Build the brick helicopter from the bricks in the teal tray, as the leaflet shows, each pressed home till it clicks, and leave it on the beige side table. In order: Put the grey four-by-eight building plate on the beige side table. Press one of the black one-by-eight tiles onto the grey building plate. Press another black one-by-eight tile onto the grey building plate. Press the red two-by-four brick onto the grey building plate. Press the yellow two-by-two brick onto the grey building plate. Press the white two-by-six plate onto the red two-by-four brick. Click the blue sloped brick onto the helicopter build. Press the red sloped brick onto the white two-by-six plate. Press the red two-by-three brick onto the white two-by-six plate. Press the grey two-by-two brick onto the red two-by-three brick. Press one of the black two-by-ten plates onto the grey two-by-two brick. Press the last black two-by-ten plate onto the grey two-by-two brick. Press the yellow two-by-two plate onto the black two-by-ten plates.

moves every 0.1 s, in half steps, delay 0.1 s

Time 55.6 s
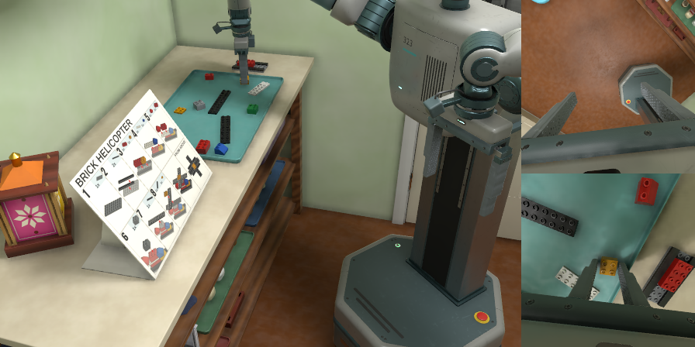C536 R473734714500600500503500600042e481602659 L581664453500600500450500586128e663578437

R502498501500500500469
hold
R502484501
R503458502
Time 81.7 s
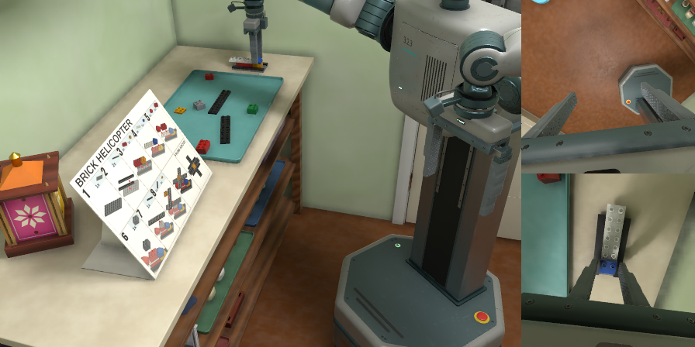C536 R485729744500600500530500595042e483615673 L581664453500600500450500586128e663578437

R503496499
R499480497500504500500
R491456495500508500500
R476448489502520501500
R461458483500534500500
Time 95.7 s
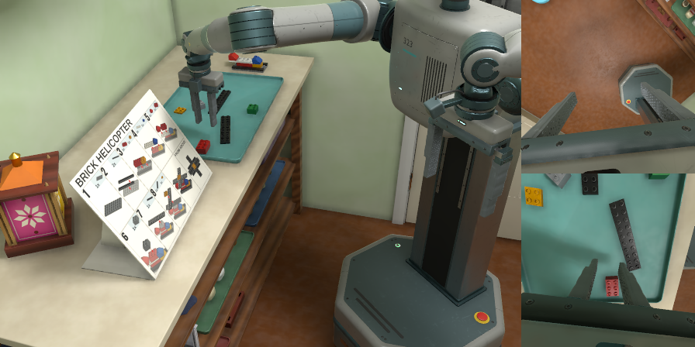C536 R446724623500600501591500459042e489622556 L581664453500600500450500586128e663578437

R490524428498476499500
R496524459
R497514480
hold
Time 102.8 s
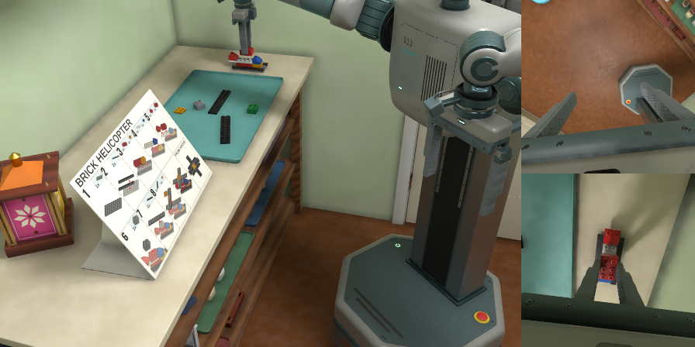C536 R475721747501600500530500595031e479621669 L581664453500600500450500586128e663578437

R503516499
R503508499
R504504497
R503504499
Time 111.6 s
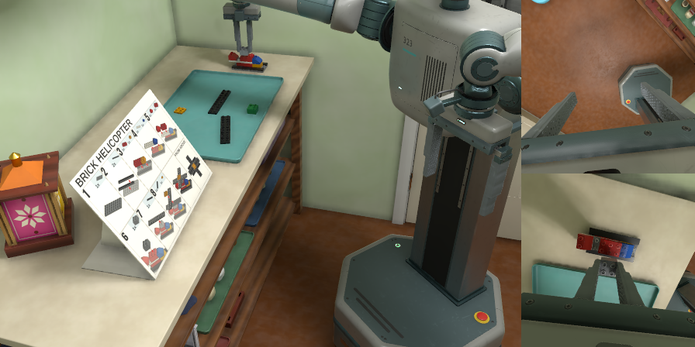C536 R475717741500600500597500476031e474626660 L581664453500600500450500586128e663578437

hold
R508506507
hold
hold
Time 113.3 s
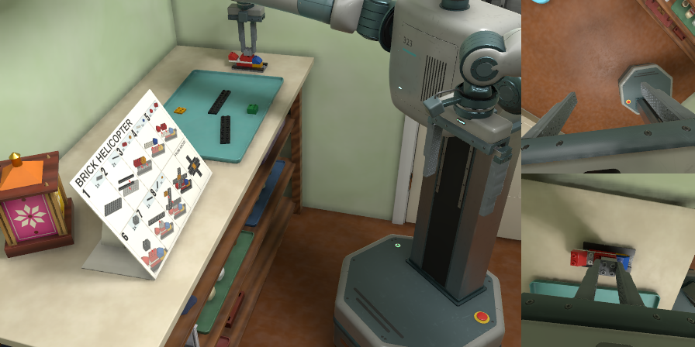C536 R477721746500600500595500470031e476629665 L581664453500600500450500586128e663578437

R503520499
R503528499
R503530499
R503522499
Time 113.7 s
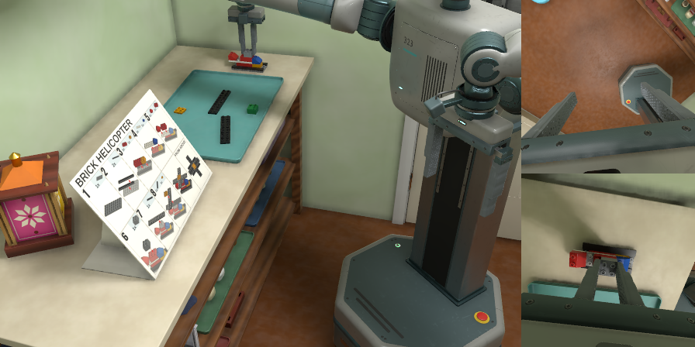C536 R477722746500600501595500470031e476630666 L581664453500600500450500586128e663578437

R503510499
R503498499
R503496499
hold
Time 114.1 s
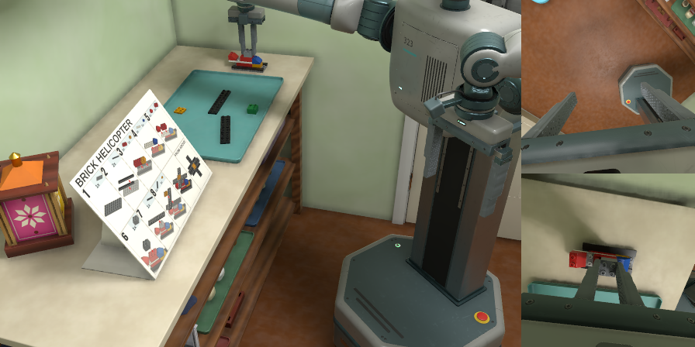C536 R477723746500600501595500470031e476630665 L581664453500600500450500586128e662578437

hold
hold
R501496498500500500511
hold
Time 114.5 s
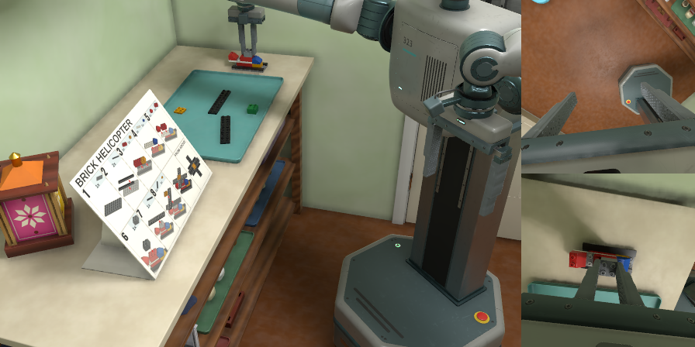C536 R477723746500600500595500470035e476630666 L581664453500600500450500586128e663578437

hold
R503496499
R503492499
R502472492
R499452481500498500500
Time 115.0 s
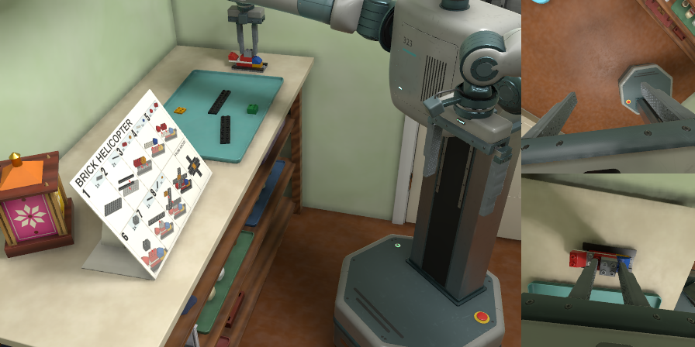C536 R477722746500600500595500470042e476629665 L581664453500600500450500586128e663578437

R493452448500496500500
R488466415500492500500
R483484387500490500500
R481498375500490500500
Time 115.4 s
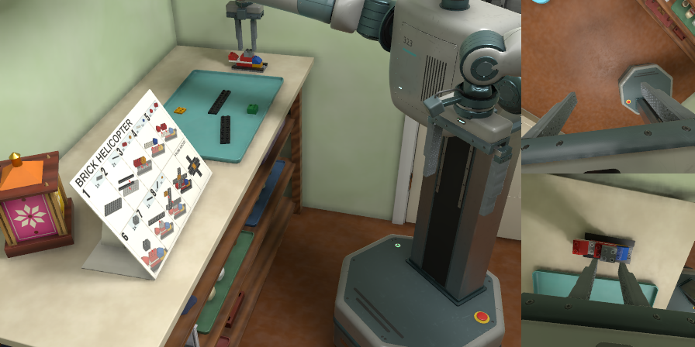C536 R476716739500600500596500472042e473625658 L581664453500600500450500586128e663578437

R482506368498488499500
R482510368498488499500
R482510368498488499500
R480510367498490499500
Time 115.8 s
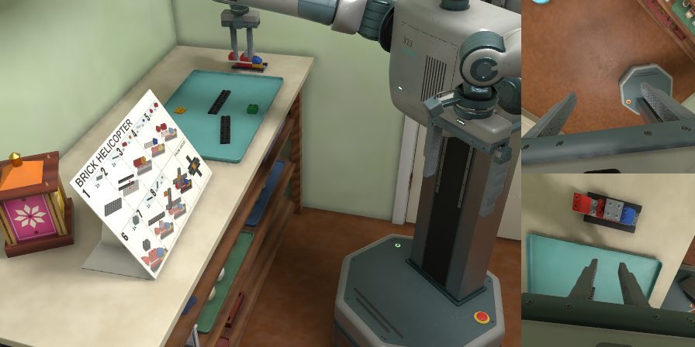C536 R472716718500600501598500479042e469621638 L581664453500600500450500586128e663578437

R480510367498490499500e497486382
R480512367498488499500e503486380
R480512367500488500500
R480512367500488500500
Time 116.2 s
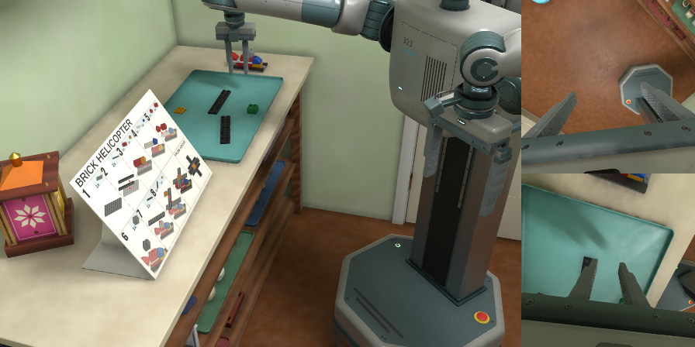C536 R469718695500600500599500485042e468618617 L581664453500600500450500586128e663578437

R482512368498488499500
R479510369498488499500
R479512369498488499500
R479512369498490499500
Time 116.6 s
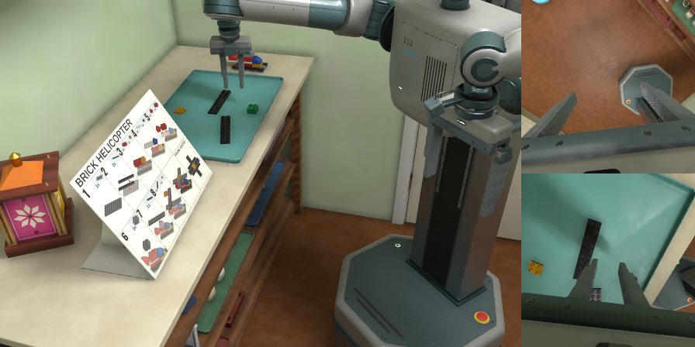C536 R465721672500600501600500492042e471617596 L581664453500600500450500586128e663577437

R479512369497490501500
R480512372499488502500e547500391
R482514380500488500500e548500401
R483516390500490500500e546506413
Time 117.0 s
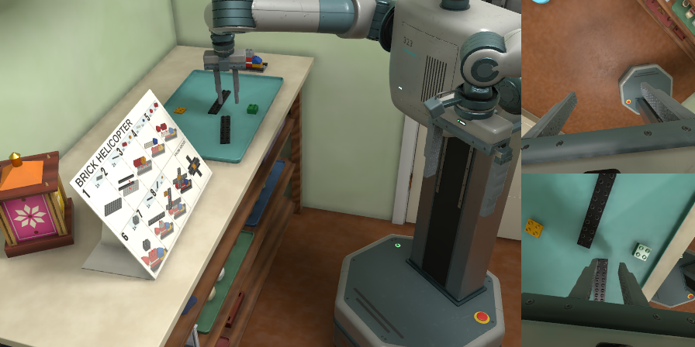C536 R462723650500600500600500498042e478618576 L581664453500600500450500586128e663578437

R487522413
R491528438497496501500
R495524468
R498514487498498499500
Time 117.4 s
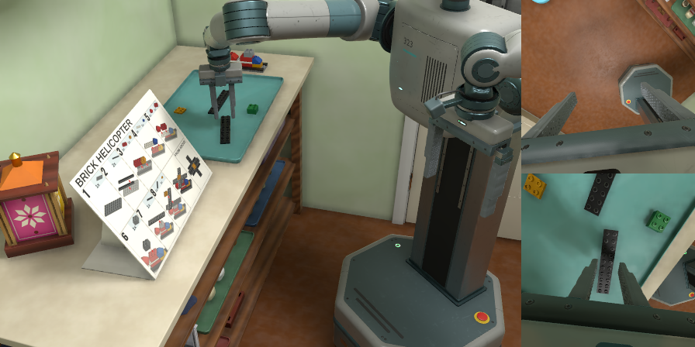C536 R459726634500600501600500503042e485619563 L581664453500600500450500586128e663578437

hold
hold
hold
hold
hold
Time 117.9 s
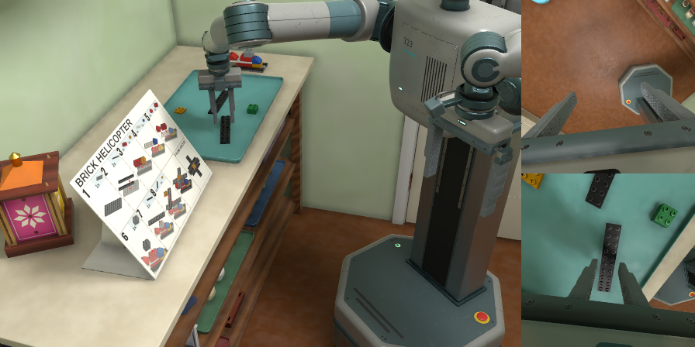C536 R459728632500600500600500504042e485621562 L581664453500600500450500586128e663578437

hold
R500500504
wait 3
R501512503
R503526504
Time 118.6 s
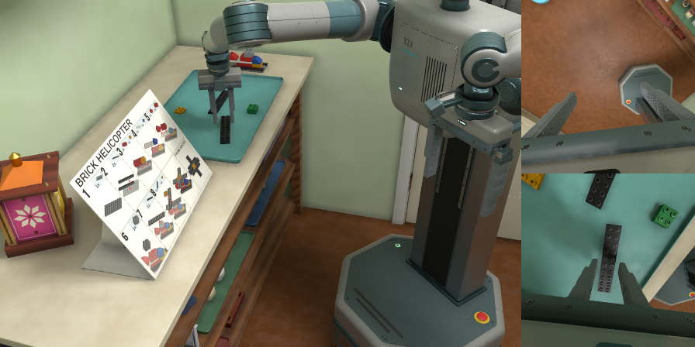C536 R459728632500600500600500504042e485621563 L581664453500600500450500586128e663578437

R503536504
R502538501
R502528501
R502516501
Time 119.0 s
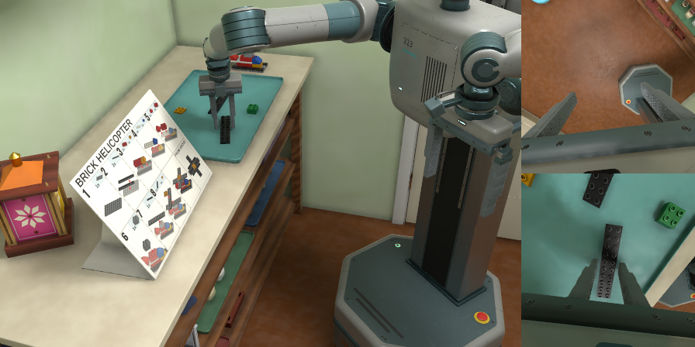C536 R459734632501600500600499504042e484624563 L581664453500600500450500586128e663578437

R501506503
hold
hold
hold
R501500503499500502460
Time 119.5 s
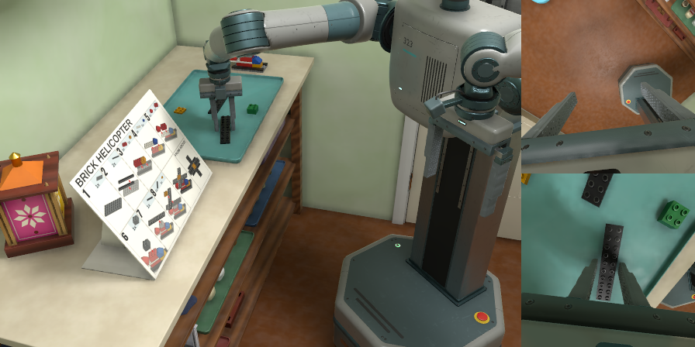C536 R459735632500600500600500504042e483626563 L581664453500600500450500586128e663578437

R502500501499500502460
R502500501500500500466
hold
R501484503
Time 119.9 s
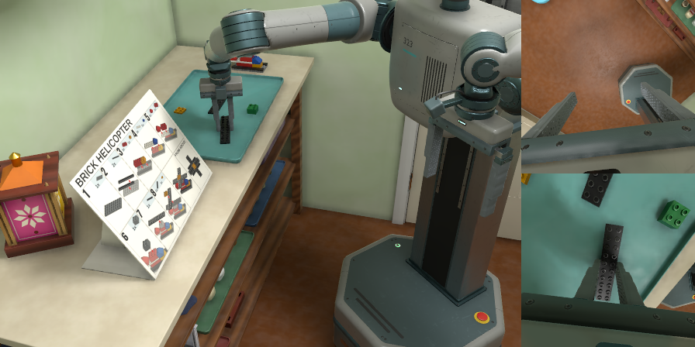C536 R459736632500600500600500504031e483626563 L581664453500600500450500586128e663578437

R501456503
R504434518500494500500
R508428543500486500500
R514440577500478500500e478456556
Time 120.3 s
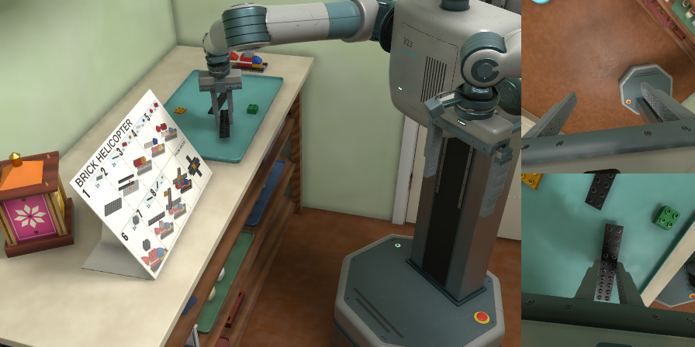C536 R459728633500600500600500506031e484622563 L581664453500600500450500586128e663578437

R518458606500468500500
R523474627500462500500
R524482637500460500500
R525484640500458500500
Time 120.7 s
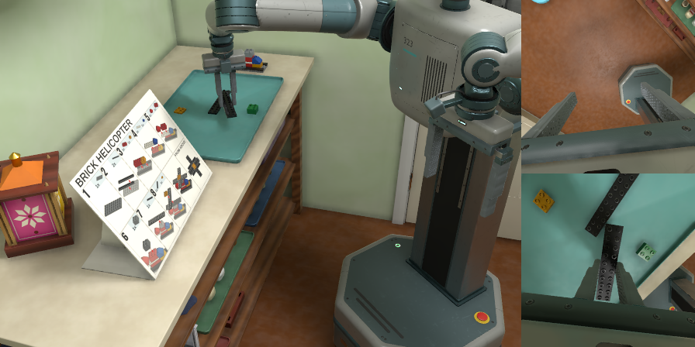C536 R462721651500600500597500524031e479616575 L581664453500600500450500586128e663578437

R526486638500458500500
R524486637500458500500
R526486638502458501500e476492629
R524484637502458501500
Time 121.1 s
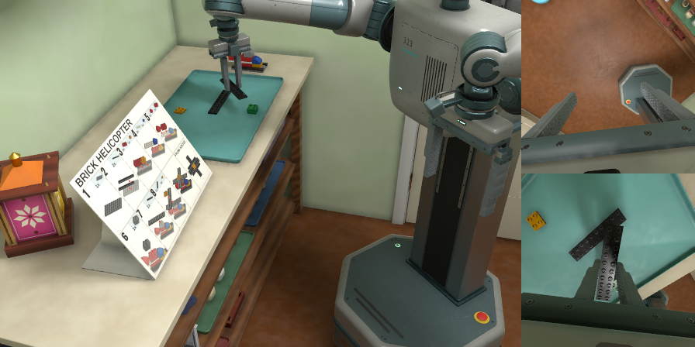C536 R465719674500600499588500547031e472615596 L581664453500600500450500586128e663578437

R526484638502458501500
R526486638500458500500
R526486638500458500500
R524486637502458501500
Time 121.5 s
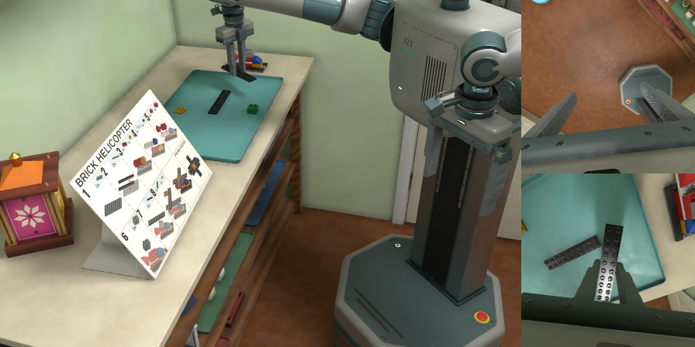C536 R469717698500600499574500567031e469614619 L581664453500600500450500586128e663578437

R524486637502458501500
R527486636502458501500
R527486636502458501500
R526486634502460501500
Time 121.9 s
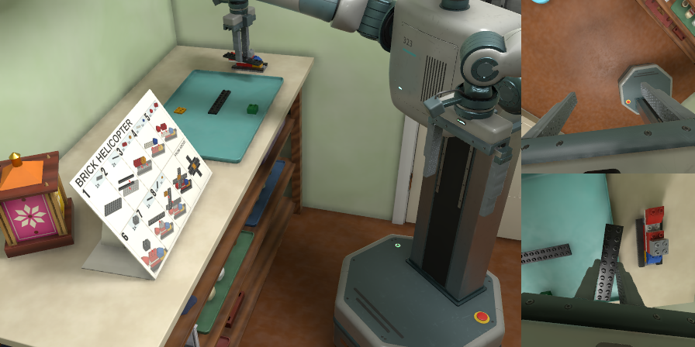C536 R473715721500600499555500584031e471615641 L581664453500600500450500586128e663578437

R525490628502462501500
R521500610502466501500
R516516582502474501500
R511522550502484501500
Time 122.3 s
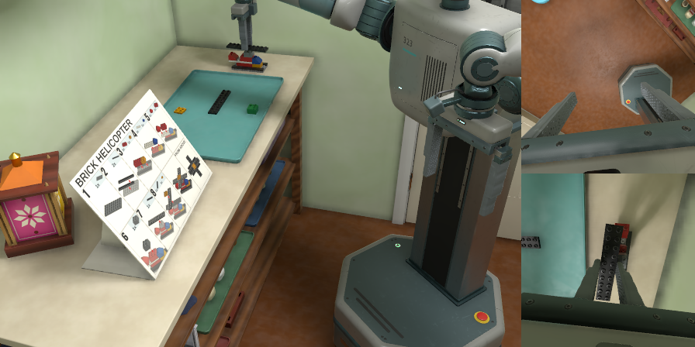C536 R476714742500600499535500594031e476617661 L581664453500600500450500586128e663578437

R507516524
hold
hold
hold
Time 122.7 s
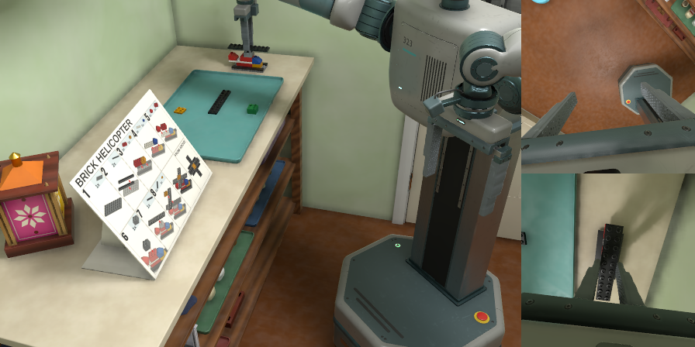C536 R477717746500600500531500595031e479620667 L581664453500600500450500586128e663578437

hold
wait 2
R502496497
hold
hold
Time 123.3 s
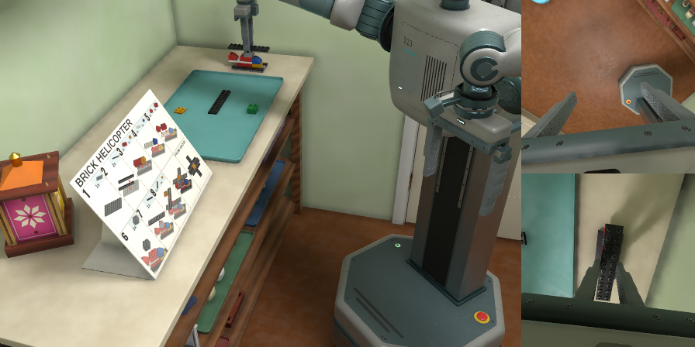C536 R477717746500600500531500595031e479620667 L581664453500600500450500586128e663578437

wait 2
R503498499
R503500499
R503502499
R503504499
R502506501
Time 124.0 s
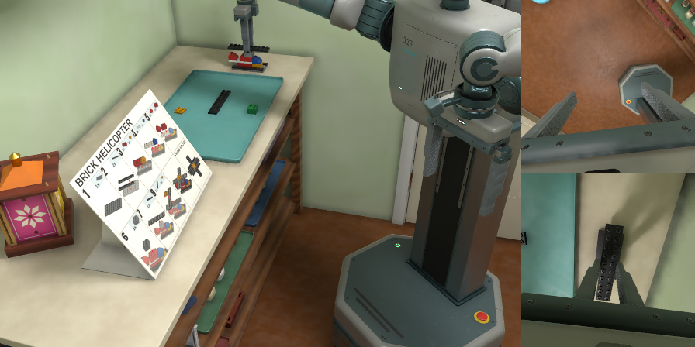C536 R477717746500600500531500595031e478620667 L581664453500600500450500586128e663578437

R502508501
R503520499
R503528499
R503530499
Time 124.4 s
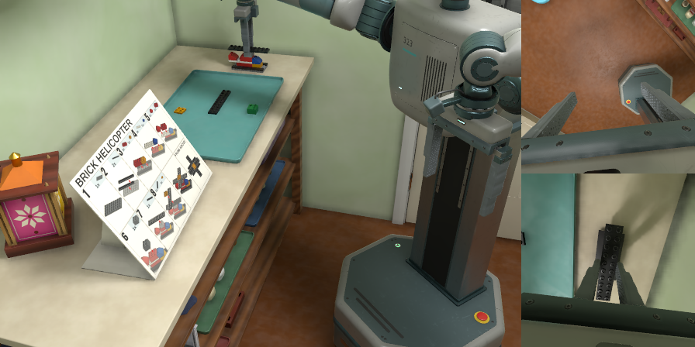C536 R477718746500600500531500595031e478621667 L581664453500600500450500586128e663578437

R503522499
R503512499
R501498498
R501494498
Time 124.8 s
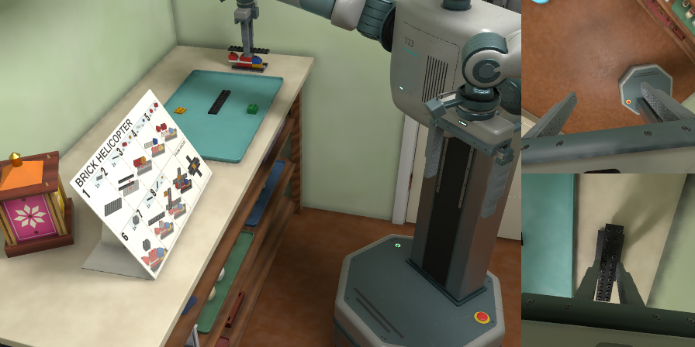C536 R477720746500600501531499595032e478621667 L581664453500600500450500586128e662578437

hold
R503494499
hold
hold
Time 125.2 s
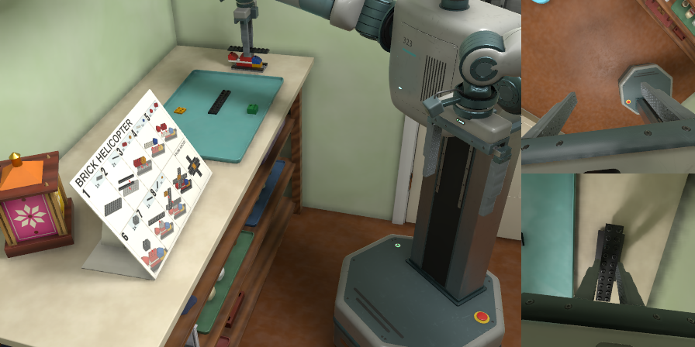C536 R477719746500600500531500595031e478621667 L581664453500600500450500586128e663578437

hold
R503496499500498500511
hold
hold
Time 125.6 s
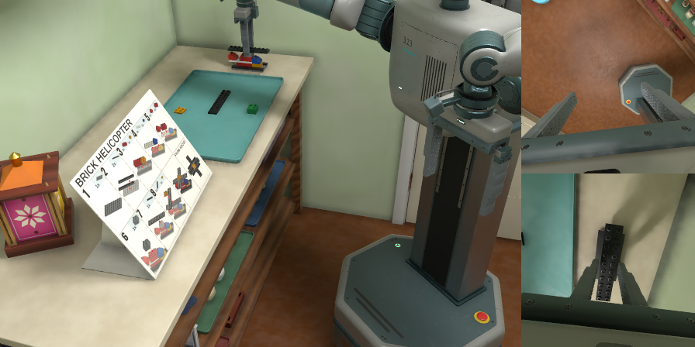C536 R477719746500600500530500595042e478621667 L581664453500600500450500586128e663578437

hold
hold
R499482490499506502500
R494462478499514502500
R487458461500526500500
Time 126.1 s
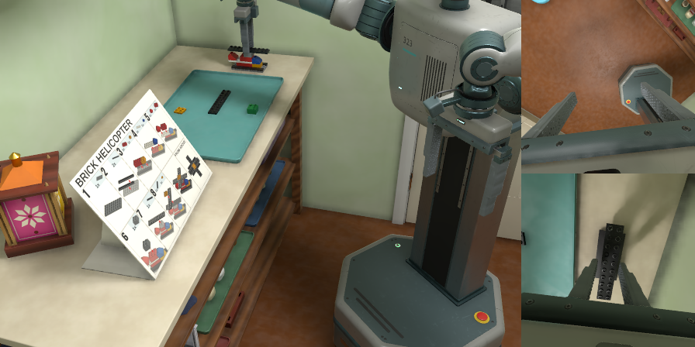C536 R477719746500600500531500595042e478620667 L581664453500600500450500586128e663578437

R481468444500536500500
R477486430500542500500
R475496426500546500493
R476502425500548500500
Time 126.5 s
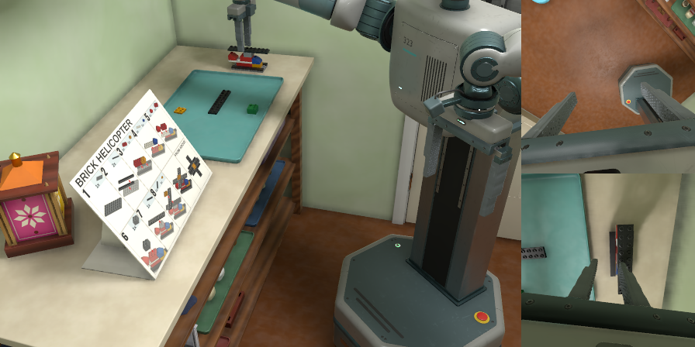C536 R473713736500600500550500586042e475617658 L581664453500600500450500586128e663578437

R475504426500548500500
R475506426500548500500
R475508426498548499500
R474510424498548499500
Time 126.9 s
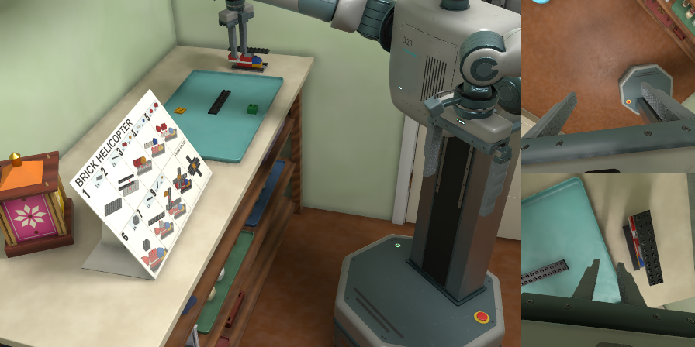C536 R468714723500600501573500569035e471617646 L581664453500600500450500586128e663578437

R476512425498546499500
R475512426500546500500
R475514426500546500500
R475514426499548502500
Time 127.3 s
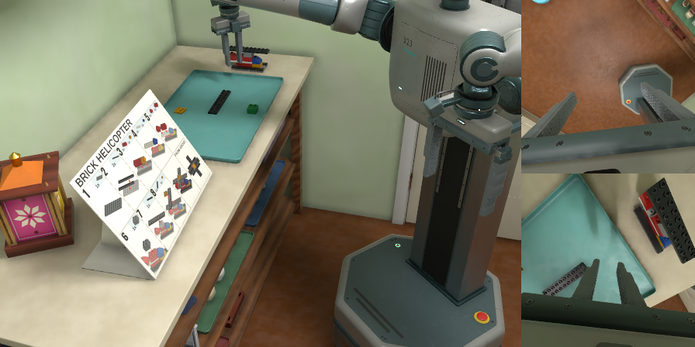C536 R464717711500600500589500546035e469619633 L581664453500600500450500586128e663578437

R475514426499548502500
R475516426500548500500
R474516428500548500500
R474516428500548500500
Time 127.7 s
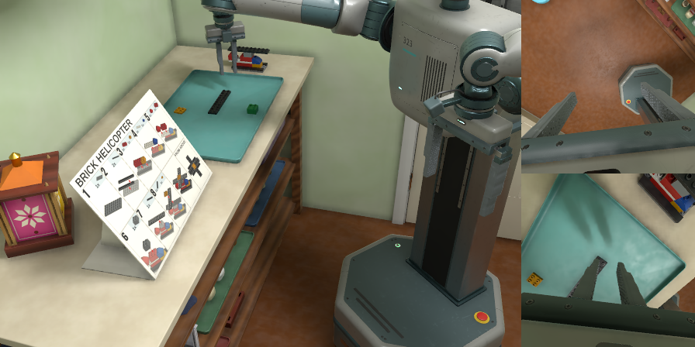C536 R459719698500600500598500519035e468621621 L581664453500600500450500586128e663578437

R474516428500546500500
R475518426499546502500
R475522429497546501500
R479528438498542499500
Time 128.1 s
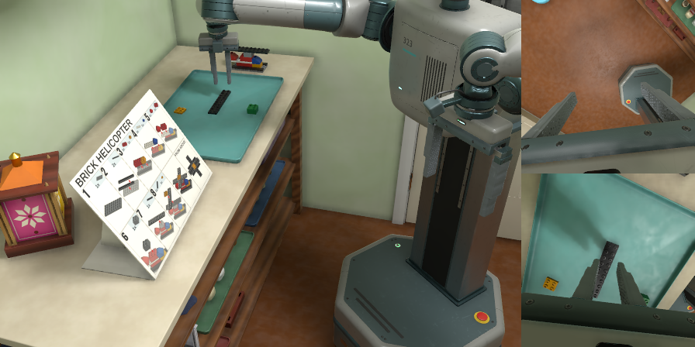C536 R455723686500600501600500492035e468624609 L581664453500600500450500586128e663578437

R483534452500532500500
R490528469500520500500
hold
hold
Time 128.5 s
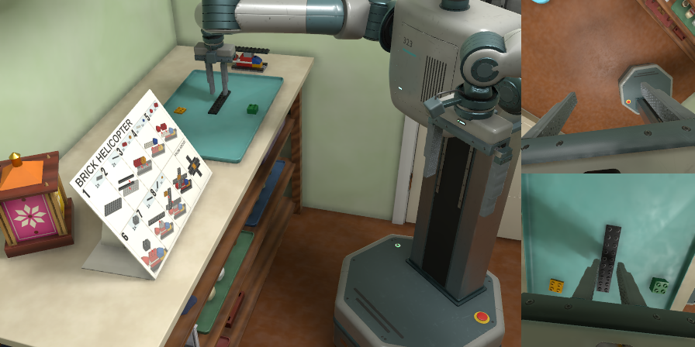C536 R452728678500600500597500474035e468628602 L581664453500600500450500586128e663578437

hold
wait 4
R501500503
hold
hold
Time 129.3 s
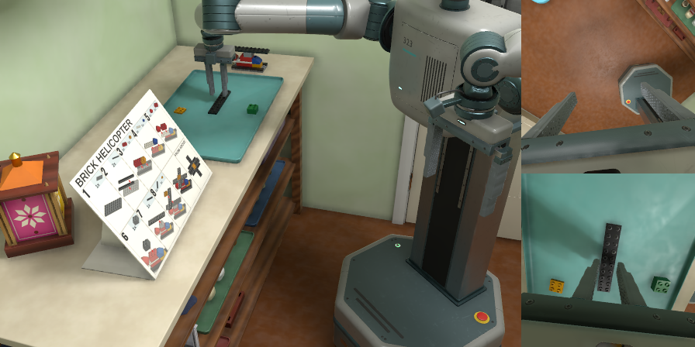C536 R452728678500600500596500474035e468628601 L581664453500600500450500586128e663578437

hold
R502508501
R502520501
R502528501
R502530501
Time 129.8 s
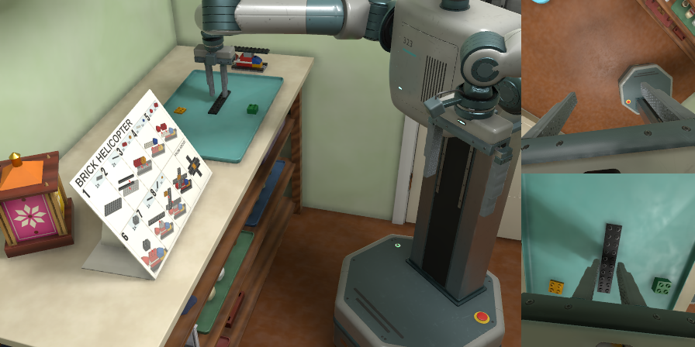C536 R452729678500600500596500474035e468629602 L581664453500600500450500586128e663578437

R502522501
R502512501
R502504501
hold
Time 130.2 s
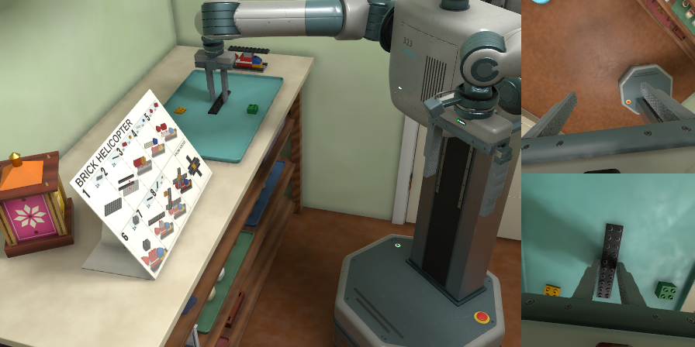C536 R452734678500600500596500474035e467632602 L581664453500600500450500586128e663578437

hold
hold
R502498501500500500465
hold
hold
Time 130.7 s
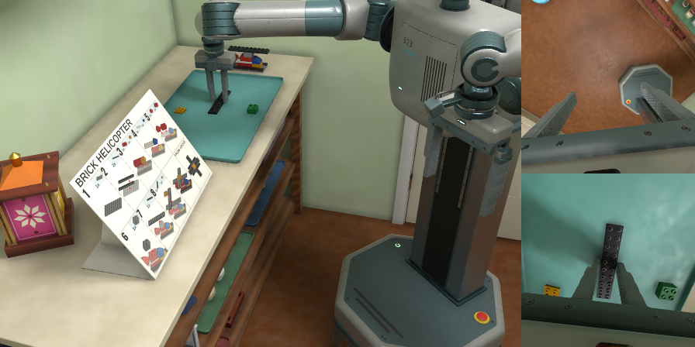C536 R452734678500600500596500474025e467632602 L581664453500600500450500586128e663578437

hold
R502484501
R502460501
R505436512
R513424530500502500500
